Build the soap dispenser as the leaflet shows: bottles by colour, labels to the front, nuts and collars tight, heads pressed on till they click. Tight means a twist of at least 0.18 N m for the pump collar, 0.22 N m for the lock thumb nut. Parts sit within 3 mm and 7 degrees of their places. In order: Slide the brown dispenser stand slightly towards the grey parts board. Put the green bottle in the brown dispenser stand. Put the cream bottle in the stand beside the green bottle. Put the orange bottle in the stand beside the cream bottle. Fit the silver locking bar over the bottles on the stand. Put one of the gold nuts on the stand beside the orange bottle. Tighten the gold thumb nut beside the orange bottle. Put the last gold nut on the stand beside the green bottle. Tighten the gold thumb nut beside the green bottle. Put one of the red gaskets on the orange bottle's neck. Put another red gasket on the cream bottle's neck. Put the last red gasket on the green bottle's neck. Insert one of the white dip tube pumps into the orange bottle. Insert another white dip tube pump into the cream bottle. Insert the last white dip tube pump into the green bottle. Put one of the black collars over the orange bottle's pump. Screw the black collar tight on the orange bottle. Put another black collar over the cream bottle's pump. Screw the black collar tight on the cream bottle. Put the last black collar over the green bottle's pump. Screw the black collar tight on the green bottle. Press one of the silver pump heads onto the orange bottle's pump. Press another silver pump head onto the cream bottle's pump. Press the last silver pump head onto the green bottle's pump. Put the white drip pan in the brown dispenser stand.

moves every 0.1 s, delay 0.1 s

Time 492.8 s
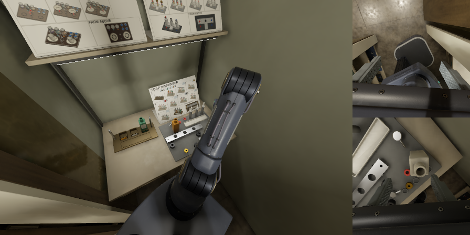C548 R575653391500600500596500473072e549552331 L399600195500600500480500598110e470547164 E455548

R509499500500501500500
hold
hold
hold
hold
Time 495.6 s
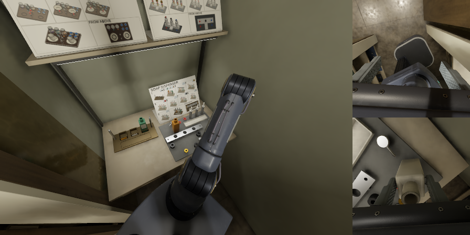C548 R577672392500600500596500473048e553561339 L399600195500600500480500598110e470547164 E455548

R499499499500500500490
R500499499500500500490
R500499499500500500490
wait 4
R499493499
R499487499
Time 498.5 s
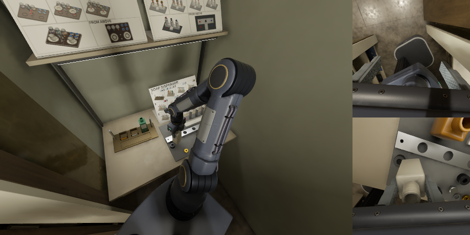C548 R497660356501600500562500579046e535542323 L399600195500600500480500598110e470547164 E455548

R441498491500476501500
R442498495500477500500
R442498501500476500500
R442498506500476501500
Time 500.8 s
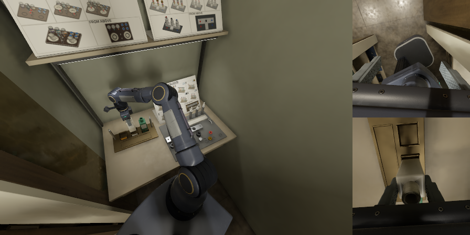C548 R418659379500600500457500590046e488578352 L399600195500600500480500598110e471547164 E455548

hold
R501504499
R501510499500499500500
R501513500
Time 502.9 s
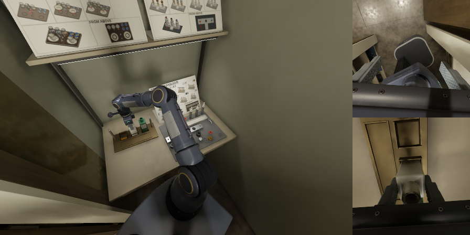C548 R418670379500600500456500590046e486583354 L399600195500600500480500598110e470547164 E455548

hold
hold
hold
R501497499
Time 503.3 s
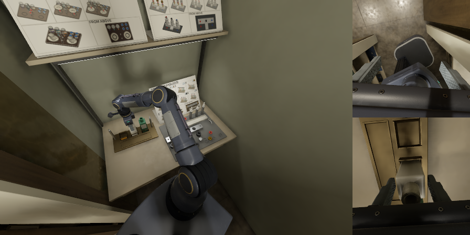C548 R418671379500600500456500590060e486583353 L399600195500600500480500598110e471547164 E455548

R501492499
R500485500
R500475500
R501467500
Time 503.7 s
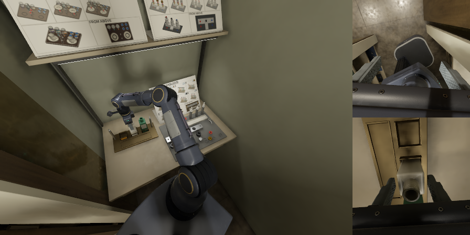C548 R418667379500600500456500590060e487582353 L399600195500600500480500598110e471547164 E455548

R503466500
R508471500500500500513
R523480501e522486501
R540488503
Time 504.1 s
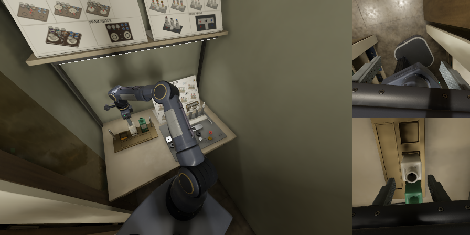C548 R420654379500600500456500590060e489576351 L399600195500600500480500598110e471547164 E455548

R556494505500499500500
R565497506
R568499506499499500500
R569500506
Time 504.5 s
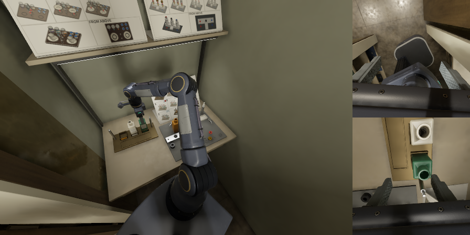C548 R446652383500600500455500589073e512565350 L399600195500600500480500598110e470547164 E455548

R568500505
R569500505500499500500
R569500505
R566500505
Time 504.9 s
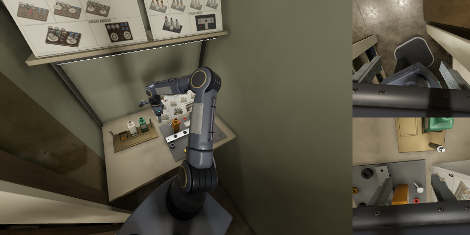C548 R470653385499600500454500589073e526559346 L399600195500600500480500598110e470547164 E455548

R559500505
R552500504500499499500e525493486
R536500503
R523499502
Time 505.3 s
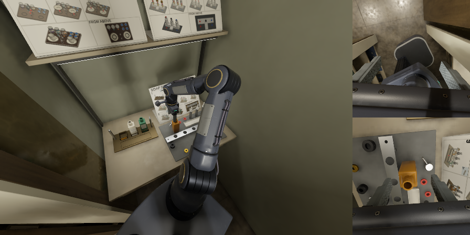C548 R493653388500600500453500588073e538555339 L399600195500600500480500598110e470547164 E455548

R510499500
hold
R501500499
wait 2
R501505499500502500500
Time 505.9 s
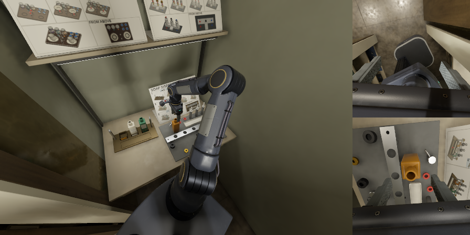C548 R497653388500600500453500588073e541554337 L399600195500600500480500598110e470547164 E455548

R501513499500503500500
R501522499
R500527499
R500530499
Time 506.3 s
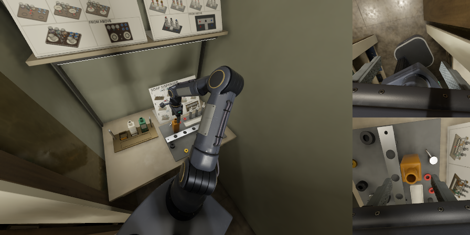C548 R498658388500600500456500590073e540556340 L399600195500600500480500598110e470547164 E455548

R500529499
R500522499
R500515499
hold
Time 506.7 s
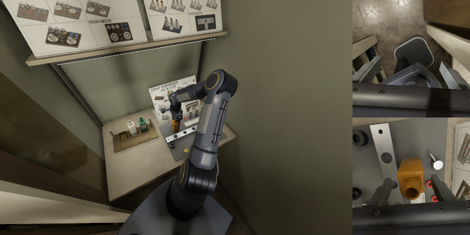C548 R498670388500600500456500590073e539561345 L399600195500600500480500598110e470547164 E455548

R501502499
hold
R500499499500500500460
R500499500500500500460
R500499500500500500460
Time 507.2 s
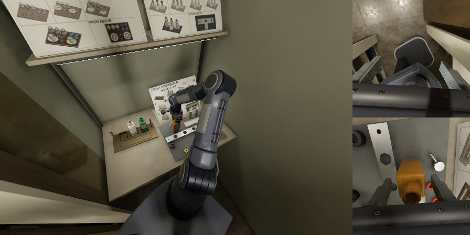C548 R498672388500600500455500590073e539562346 L399600195500600500480500598110e470547164 E455548

hold
hold
R500499499500500500460
R500499499500500500460
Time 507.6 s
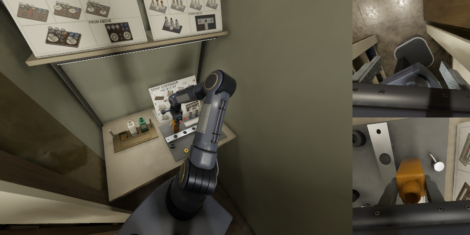C548 R498672388500600500456500590046e539562346 L399600195500600500480500598110e470547164 E455548

R500499499500500500490
R500499499500500500490
R500499499500500500490
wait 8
R499493499
R499486499
R499481499500501500500
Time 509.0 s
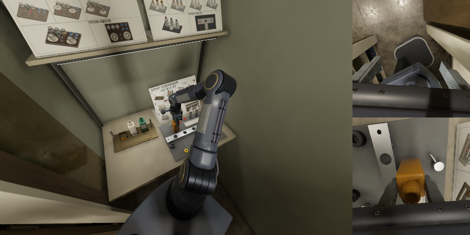C548 R497670388500600500456500590046e539562345 L399600195500600500480500598110e470547164 E455548

R497481497500503500500
R490483493500510500500
R481488487500519500500
R472491482500528500500
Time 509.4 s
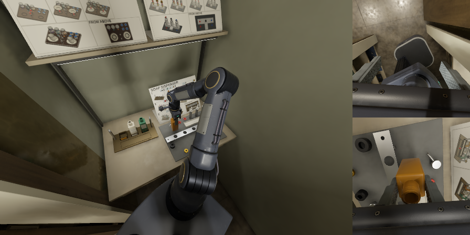C548 R494663385500600500468500595046e537557342 L399600195500600500480500598110e470547164 E455548

R465493478500534500500
R462494475500537500500
R460495474500539500500e477494499
R461496474500540500500e477496500
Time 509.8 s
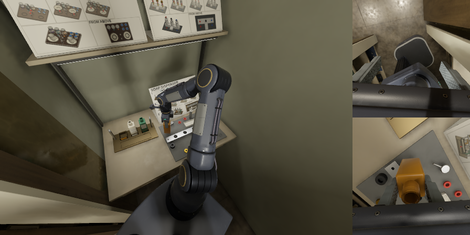C548 R481661377500600500512500599046e531554340 L399600195500600500480500598110e470547164 E455548

R461497475500540500500e475497500
R461497475500539500500
R460497475500539500500
R460497476500540500500
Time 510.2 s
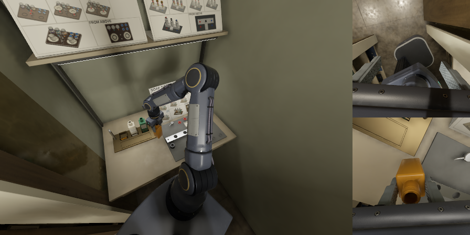C548 R463661365500600500568500573046e517552340 L399600195500600500480500598110e470547164 E455548

R460497478500540500500
R460498481500540500500
R459497483500540500500
R458497487500540500500
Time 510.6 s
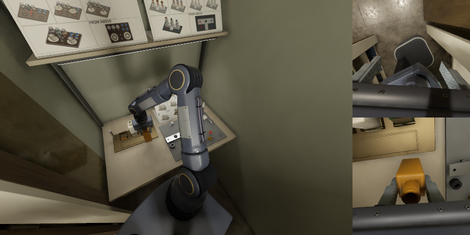C548 R448660358500600500595500532046e507552338 L399600195500600500480500598110e470547164 E455548

R457497490500541500500
R457498496500540500500e466510496
R456498501500540501500e465513496
R457498510501539501500e465516497
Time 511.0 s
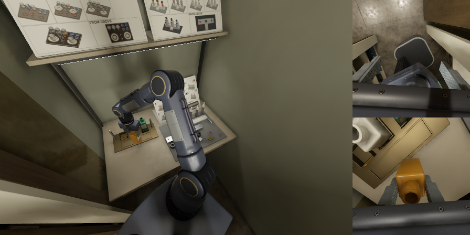C548 R428659355500600499595499469046e489556335 L399600195500600500480500598110e471547164 E455548

R456497517501538500500
R458497524500536500500
R459498528500534500500
R464498527501530501500
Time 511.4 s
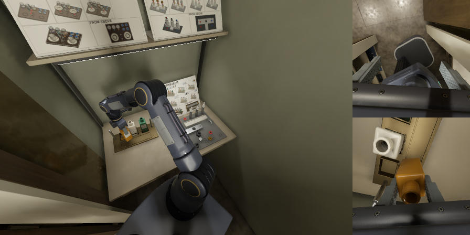C548 R410659363501600499567499425046e474566334 L399600195500600500480500598110e471547164 E455548

R470498523501525501500
R479497517501518501500
R488498510501510500500
R495498505501505500500
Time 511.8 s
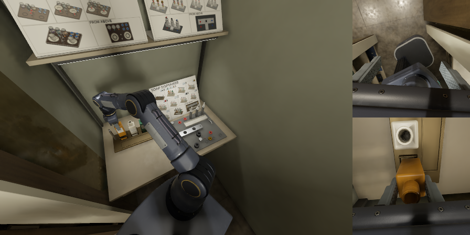C548 R401659370500600499545500411046e467575334 L399600195500600500480500598110e471547164 E455548

R499499501
hold
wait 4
R501499501
hold
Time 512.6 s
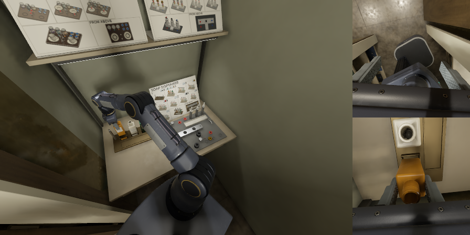C548 R400659371500600500543500410046e465577334 L399600195500600500480500598110e471547164 E455548

hold
hold
R501504498500501500500
R501510497
R501513497
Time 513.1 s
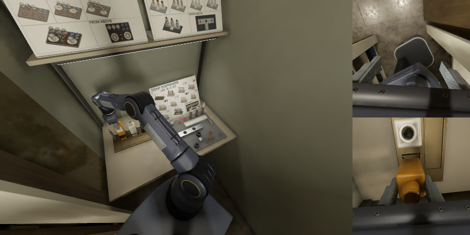C548 R400659371500600500542500409046e465577334 L399600195500600500480500598110e471547164 E455548

R501512498
R501510499
R501509500
R501510500
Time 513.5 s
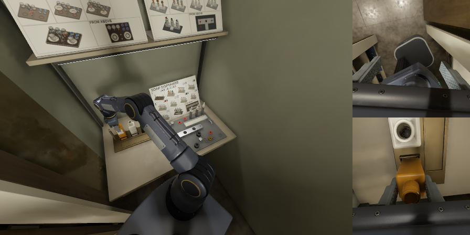C548 R399665370500600500542500409046e464579335 L399600195500600500480500598110e471547164 E455548

R502513499
R502511499
R502507499
R501503499
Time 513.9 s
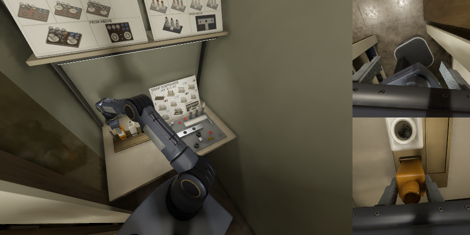C548 R400670370500600501542501409046e463581335 L399600195500600500480500598110e471547164 E455548

hold
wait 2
R501501499499500500514
hold
hold
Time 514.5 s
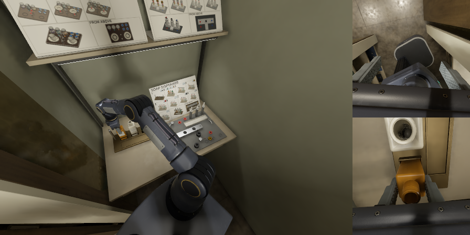C548 R399670371500600501542501409046e463582335 L399600195500600500480500598110e471547164 E455548

hold
hold
hold
R502496500
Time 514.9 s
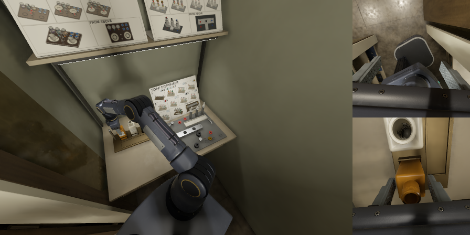C548 R399671370500600500542500409060e463582335 L399600195500600500480500598110e471547164 E455548

R502490500
R501480500
R501470499
R502465499
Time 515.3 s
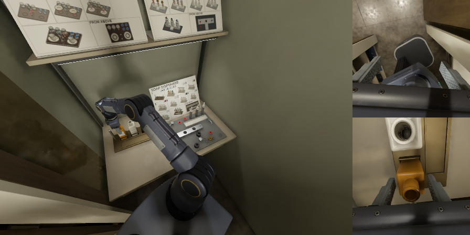C548 R400667370500600500542500409060e463580335 L399600195500600500480500598110e471547164 E455548

R505464499
R517469499500500500507e519477500
R536480498
R553492497
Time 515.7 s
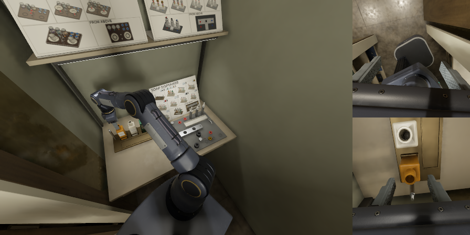C548 R402654370500600500542500409060e468572334 L399600195500600500480500598110e471547164 E455548

R563500496500499500500
R567507496
R567511496
R568514496
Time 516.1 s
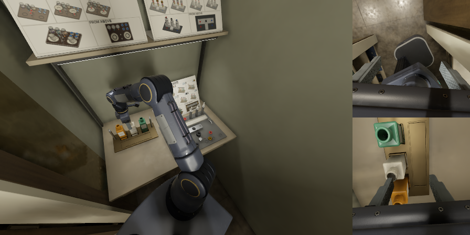C548 R425653369499600500543501410067e485557334 L399600195500600500480500598110e471547164 E455548

R566514496499499500500
R565514496
R565515498500499499500
R567515499
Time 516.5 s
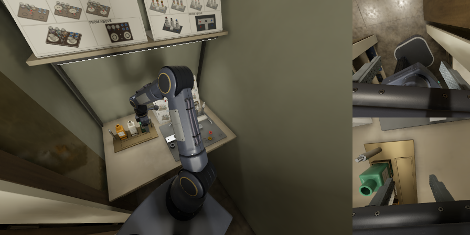C548 R452659368499600500544500410067e501550333 L399600195500600500480500598110e470547164 E455548

R565515501500499500500
R566515503e534497502
R564515505e531500503
R564515510e528503504
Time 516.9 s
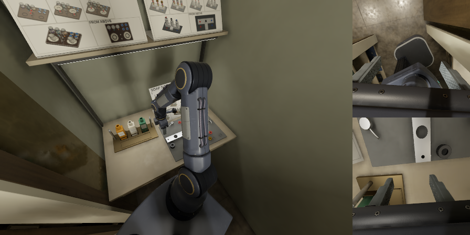C548 R482666370499600500545500411067e518547334 L399600195500600500480500598110e470547164 E455548

R563515515500499499500
R559514517
R549511516500499500500
R538509512
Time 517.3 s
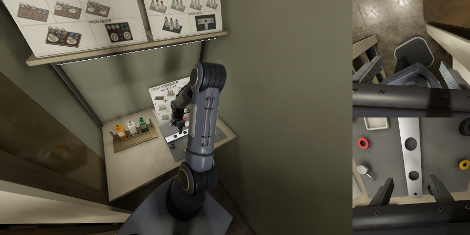C548 R506672376500600500546500411067e526550336 L399600195500600500480500598110e470547164 E455548

R526506509
R514503504
R506501502
hold
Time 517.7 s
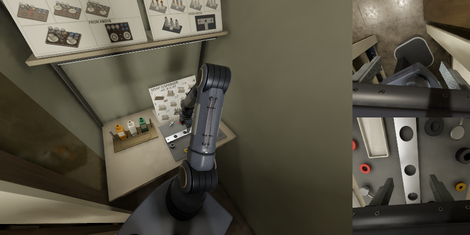C548 R516675379500600500546500411067e529551338 L399600195500600500480500598110e470547164 E455548

hold
hold
R500499499
hold
R499499499
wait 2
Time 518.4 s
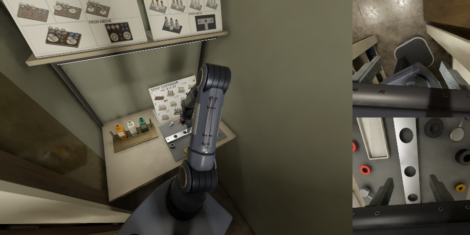C548 R516675380500600500546500411067e529551338 L399600195500600500480500598110e470547164 E455548

hold
R500504499
R499509499
R499517500
R499523501
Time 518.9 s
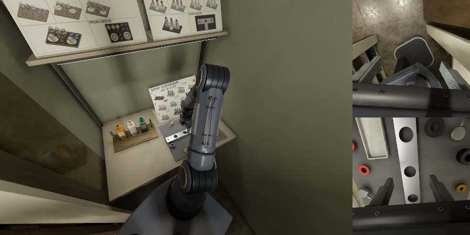C548 R516677379500600500546500411067e528553340 L399600195500600500480500598110e470547164 E455548

R499525500
R500522500
R500516499
R500510499
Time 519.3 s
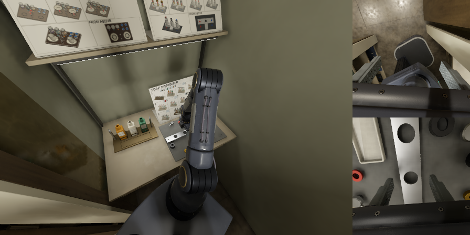C548 R515686380500600500546500411067e527558345 L399600195500600500480500598110e470547164 E455548

R500504499
hold
hold
R500499500500500500460
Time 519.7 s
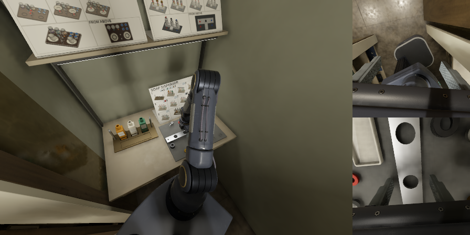C548 R515689380500600500546500411067e526560347 L399600195500600500480500598110e470547164 E455548

R500499500500500500460
R500499500500500500460
R500500499500500500460
R500500499500500500460
R500500499500500500490
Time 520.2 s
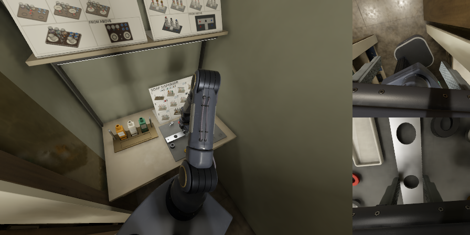C548 R515689380500600500546500411042e526560347 L399600195500600500480500598110e470547164 E455548

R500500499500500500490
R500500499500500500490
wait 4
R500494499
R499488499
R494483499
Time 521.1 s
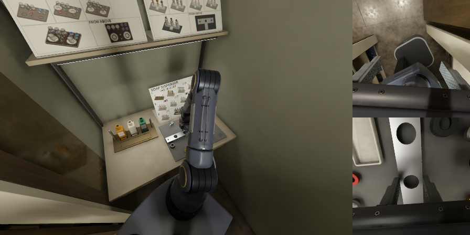C548 R515688380500600500546500411042e526560346 L399600195500600500480500598110e470547164 E455548

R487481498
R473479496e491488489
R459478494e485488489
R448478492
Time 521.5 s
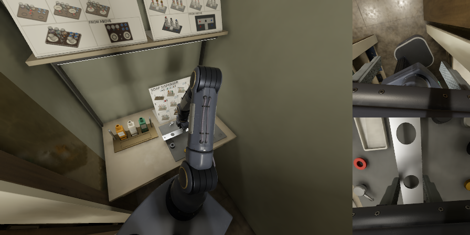C548 R505679378500600500546500411042e523554341 L399600195500600500480500598110e470547164 E455548

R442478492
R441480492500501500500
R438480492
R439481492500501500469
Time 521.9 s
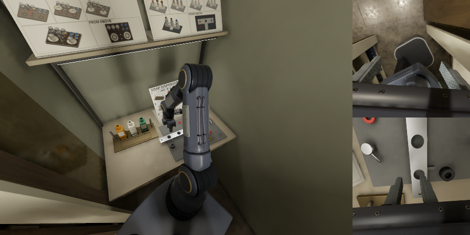C548 R484672375500600500545500411032e515551338 L399600195500600500480500598110e470547164 E455548

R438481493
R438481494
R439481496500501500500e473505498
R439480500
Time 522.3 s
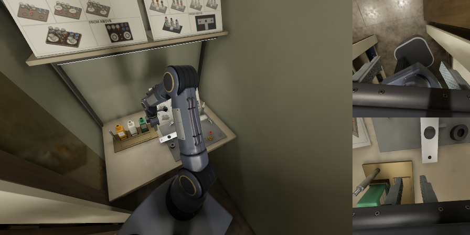C548 R459664372501600500545499411025e503551335 L399600195500600500480500598110e470547164 E455548

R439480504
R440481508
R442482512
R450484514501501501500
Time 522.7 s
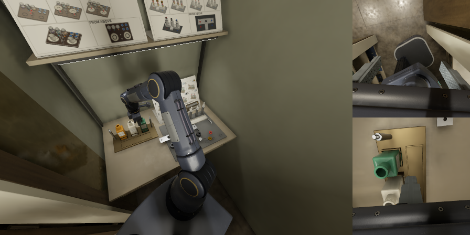C548 R431655375501600500544499410000e486558336 L399600195500600500480500598110e471547164 E455548

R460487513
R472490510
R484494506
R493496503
